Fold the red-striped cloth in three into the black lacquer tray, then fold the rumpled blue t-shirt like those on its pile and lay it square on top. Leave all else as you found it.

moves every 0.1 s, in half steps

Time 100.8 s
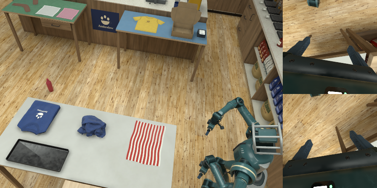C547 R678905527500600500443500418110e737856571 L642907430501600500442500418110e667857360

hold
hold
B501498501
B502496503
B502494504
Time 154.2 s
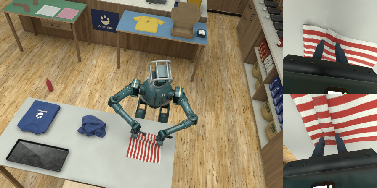C547 R512938524502599516482516403032e459866566 L567938508503599516482516403032e632873532

R497502544510500497500 L516502531510500499500
R497502542510500499500 L514504531510500499500
R499504538510500499500 L512504527510500499500
R500504528508500499500 L509504519508500499500
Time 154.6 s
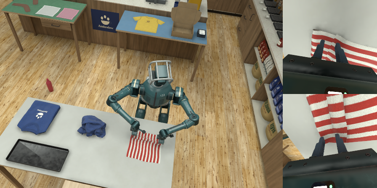C547 R512938533504597523482524404032e455867569 L570939514504597523483524404032e635874533

R499504518 L505504512504500498500
R499506508 L504506506
R500508502 L502508500
R500512500 L500510498
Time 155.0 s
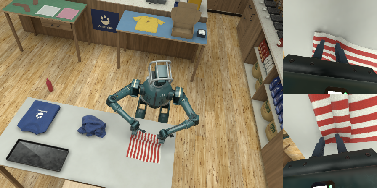C547 R511939535504597525483525405032e454867569 L571940516505597525483526405032e636875533

R500512500 L498512500
R500512500 L498512500
R500512498 L500510500
R500508498 L500508500
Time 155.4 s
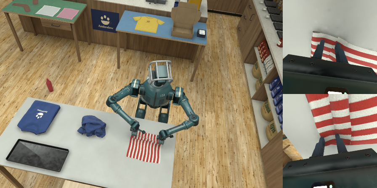C547 R511942535504597525483525405032e454869569 L570943516505597525483526405032e636876533

R500506500 L500506500
hold
hold
R500504498 L500502498
R498504496 L500502496
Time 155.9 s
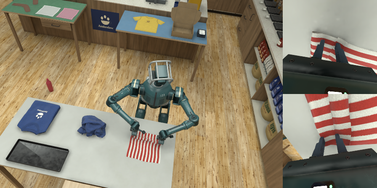C547 R511942535504597525482525405032e455869569 L570943516505597525483525405032e636877533

R499504492 L499500492
R497504488 L499500490e494492500
R497504484502500500500 L497502488
R495502484 L497500486
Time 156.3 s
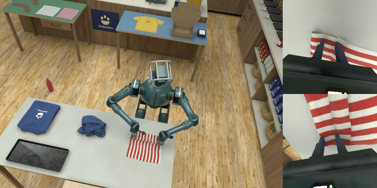C547 R511942533504597525482526405032e456870568 L570943514505597525483526405032e634876532

R495504482 L497500484
R497504482 L497500486
R497504484 L497502488
R497504486 L499502488
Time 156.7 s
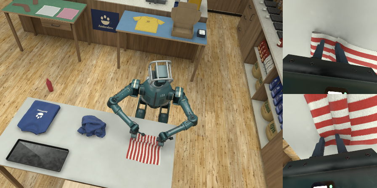C547 R510942529504597526482526405032e457870567 L570943511505597525483526405032e633876532

R497504490 L499500490
R499504492
L498502498
hold
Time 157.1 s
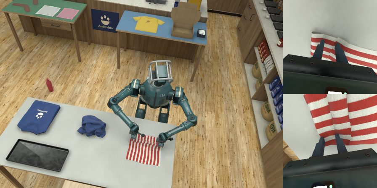C547 R510942527504597526482526405032e458871566 L569943510505597525483526405032e632876532

hold
hold
R500504500496500500500 L500502500498500500500
R500506500492500501500e496490506 L500502500494500502500
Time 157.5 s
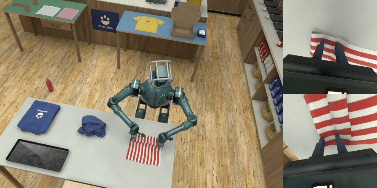C547 R510943527504597523482524405032e457870566 L569944509505597524483524405032e632876532

R498506500490500503500 L500504500488500503500
R500508500486500503500 L500506500484500503500
R500508500482500503500 L500506500482500503500
R498510502480500502500 L500508500480500504500
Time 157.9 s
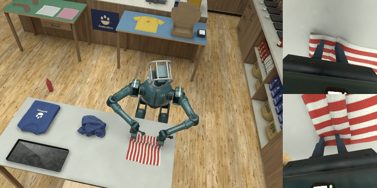C547 R510943527502599514482514403032e456868568 L569944510503599513482513402032e636875533

R498512502480500504500 L500508498480500504500
R498508502482500505500 L500506498484500503500
R500508500486500503500 L500506500488500501500
R500506500492500501500 L500504500492500501500
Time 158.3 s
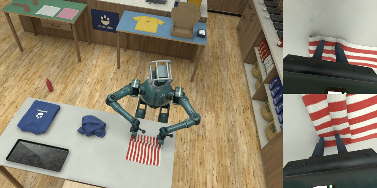C547 R510944527499600499482499402032e453866570 L569945510500600499482499402032e639874534

L500504500496500502500
hold
R500506502500500500500
hold
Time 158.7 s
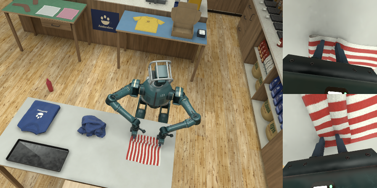C547 R510944527499600498482498402032e453866571 L569945510499600498482498402032e640874534

hold
R498506498500500500505 L500504498502500500505
R498506496502500500509 L500504496502500500510
R498506496 L500504494
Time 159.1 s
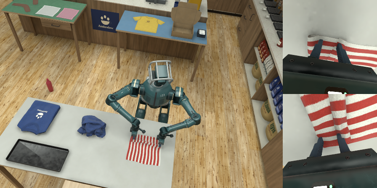C547 R510944527499600498481498402040e453866571 L569945509499600498482498402041e640874534

R498506496500500500505 L498504496500500498504
R498506496500500500500 L498504494
R498506496500500500505 L498504494500500500505
R498506494 L498504494
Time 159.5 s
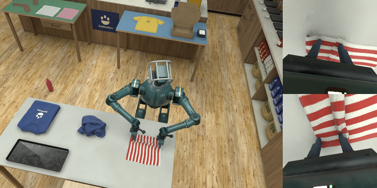C547 R510944526499600498481498402050e454866570 L569945508500600498482498402050e639874534

R498506496500500500504 L500504494502500500505
R498506494 L500504494
R498506494502500500505 L498504494500500500504
R496506494 L498504494
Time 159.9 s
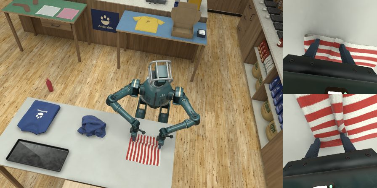C547 R510944525499600499481499402059e454866570 L569945507499600498482498402059e638874534

R498506496500500500505 L498504494500500500505
R496506494 L498504494
R498506494500500500505 L498504494502500500504
R498506494 L498504494e496494500
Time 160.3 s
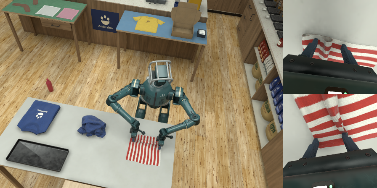C547 R509944524499600499481499402068e454867570 L569945506499600499482499402068e638875534

R498506496 L500504494
hold
hold
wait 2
R498506496500500500505
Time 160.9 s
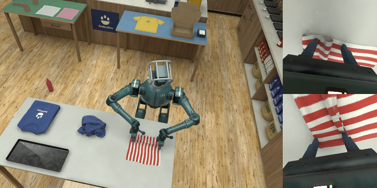C547 R509944523499600499481499402068e455867569 L569945505499600499483499402068e637874534

R496506494500500500510
R497506492
R497506492500498500516
R498506494
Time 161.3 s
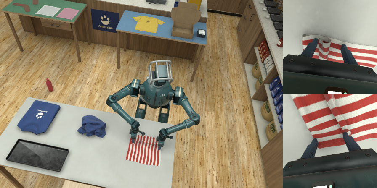C547 R509944522500600499482499402074e455867569 L569945505499600499483499402068e637874534

R498506494500500500515
R498506496
R498506496500500500506
R498506494
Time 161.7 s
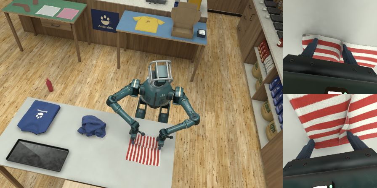C547 R509944520500600499481499402095e455867569 L569945505499600499483499402068e637874534

R498506494500500500505
R499506492
R498506494500500500505
R499504492
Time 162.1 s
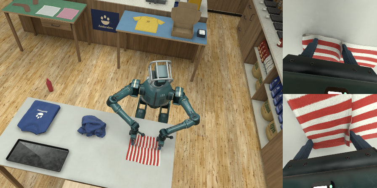C547 R508944519500600500481500402105e456868568 L569945505499600499483499402068e637874534

R498504494498500500505
R499504492
R498504494
hold
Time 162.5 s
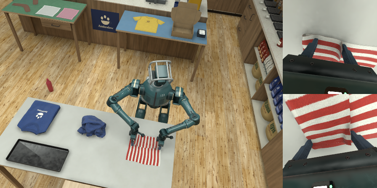C547 R508944518500600500481500402110e456868568 L569945505499600499483499402068e637874534

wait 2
R500500496 L500498498
R500492496 L498492496
R498482494 L498482496
R498474494500500500500 L498472496500502500500
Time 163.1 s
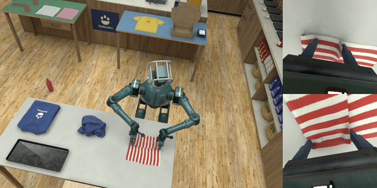C547 R508943518500600500481500402110e456867568 L569944505499600499483499402068e637873534

R498472494e506482500 L498470494
R498474494 L498474494
R499478492 L498478494
R499484492500498500491 L499484492500500498496
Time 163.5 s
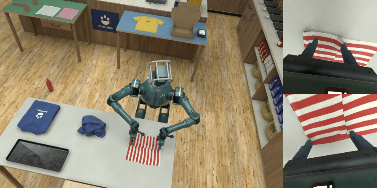C547 R508937516500600500481500402110e457864568 L568938503499600499482499402068e637871534

R497492488 L499492488
R495498484500500500482 L497498482502500500496
R496502476 L496500478
R494502469500500500489 L494500471500500500495
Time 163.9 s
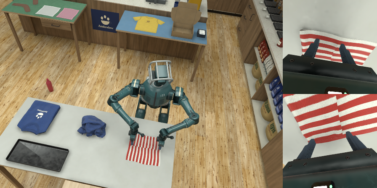C547 R507936512500600500482500402090e458865567 L568936500500600500482500402060e635871533

R493502463 L493500465
R489500459500500500490 L493500461500500500496
R489500457 L493500459
R487502457500500502490 L493500457498500500495
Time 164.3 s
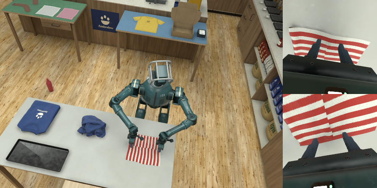C547 R505936504500600500482500402072e462867564 L566936492500600501482501402051e629873532

R489502455 L491500455e468500496
R489500455500500500489 L491500455500500500496
R489500459 L493498459
R489500461498500500489 L495500463500500500496
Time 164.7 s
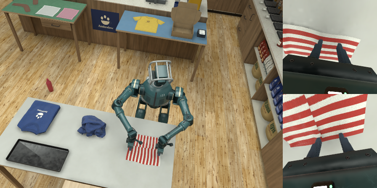C547 R503936494500600501482501402052e468870560 L564936482500600501482501402042e622874531

R493502465 L494500467
R492500471500500500490 L494500473498500500495
R495500482 L495500482
R497500488 L499500488
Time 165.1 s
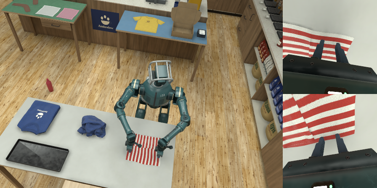C547 R501936488500600501482501402033e473872557 L563936477500600500482500402033e616875530

hold
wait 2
L500500500
hold
hold
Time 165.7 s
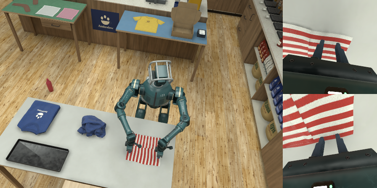C547 R501936487500600500482500402033e474873557 L563936476500600500482500402033e615876530

B503500500
B505500500
R500502498 B507500500
B509500499
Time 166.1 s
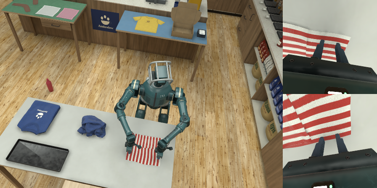C547 R500936485500600500482500402033e474873555 L563936473500600500482500402033e615876528

B510500499
B510500500
B509500500
B508500500
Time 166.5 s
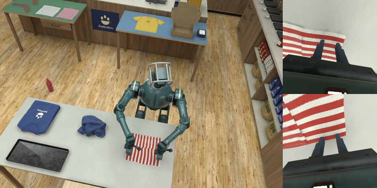C547 R499936481500600500482500402033e473873551 L562936469500600500482500402033e614876524

B506500499
B504500500
hold
L500500500
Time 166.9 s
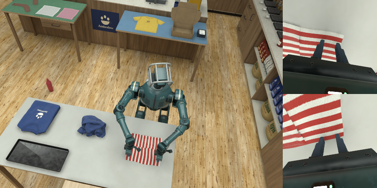C547 R499936479500600501482501402033e472873549 L562936468500600500482500402033e614876522

hold
hold
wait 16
R500502498 L500502498
R498504494 L500504496
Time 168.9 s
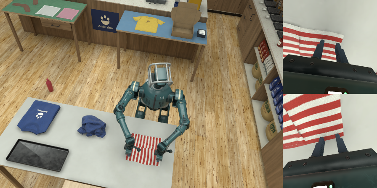C547 R499937479500600500482500402033e473873549 L562936468500600500482500402033e614876522

R499508490 L499508492
R499510488 L499510488
R499512488 L499514488
R497512486 L501514486
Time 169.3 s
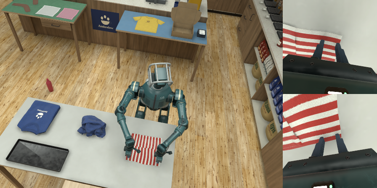C547 R499939476500600501482501402033e475875547 L561939465500600500482500402033e611877522

R497514486 L501516486
R499514486 L501516488
R499514490498500500500 L499514492
R498512494 L498512494
